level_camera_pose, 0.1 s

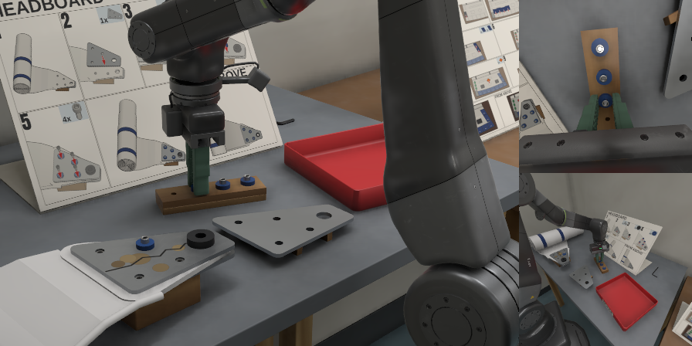R -83 497 1100, 0 100 0, 33 0 -94, 20. Base. Camera 530, 0 40 92, 100 -1 0
R479624525500600500533500406020 B500500500

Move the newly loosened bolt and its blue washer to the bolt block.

R479624525500600500533500406030
